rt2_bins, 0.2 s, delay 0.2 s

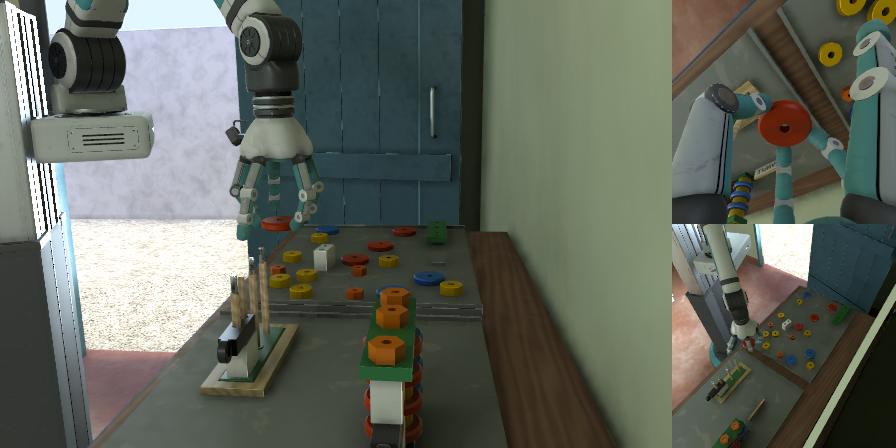R 354 -437 168, 0 1 -100, 92 -38 0, 52, tips 0 -33 146, 96 -32 142, 20 28 146, -20 28 146, -90 -29 144. Base. Camera 213 -1340 358, 24 95 -22, 97 -25 -3

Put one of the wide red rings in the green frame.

0 113 95 131 128 128 128 195 128 128 128 128 128 128 128 128 128 128 128 128 128 128 128 128 128 128
